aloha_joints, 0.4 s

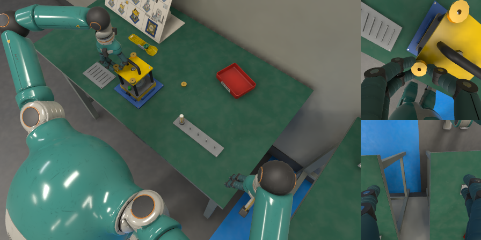R joints 115 127 -55 119 122 -108 -62, 322 -427 203, 1 1 -100, 0 100 1, 126, tips 0 -75 146, 12 74 147, -12 74 147. L joints 151 92 -96 120 -63 94 -4, 422 256 158, 0 0 -100, 47 -88 0, 13, tips 0 15 145, 12 -15 146, -12 -15 147. Torso joints 322. Base. Camera 97 -376 968, 33 31 -89, 65 -76 -2
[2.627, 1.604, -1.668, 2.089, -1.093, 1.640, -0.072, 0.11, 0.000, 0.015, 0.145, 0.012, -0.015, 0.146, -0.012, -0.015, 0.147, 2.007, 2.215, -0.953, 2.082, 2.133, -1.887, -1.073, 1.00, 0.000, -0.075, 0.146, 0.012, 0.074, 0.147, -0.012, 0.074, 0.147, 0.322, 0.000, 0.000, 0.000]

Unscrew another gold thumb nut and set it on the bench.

[2.634, 1.602, -1.661, 2.079, -1.084, 1.654, -0.075, 0.00, 0.000, 0.001, 0.139, 0.012, -0.005, 0.143, -0.012, -0.004, 0.143, 2.007, 2.215, -0.953, 2.082, 2.133, -1.887, -1.073, 1.00, 0.000, -0.075, 0.146, 0.012, 0.074, 0.147, -0.012, 0.074, 0.147, 0.322, 0.000, 0.000, 0.000]
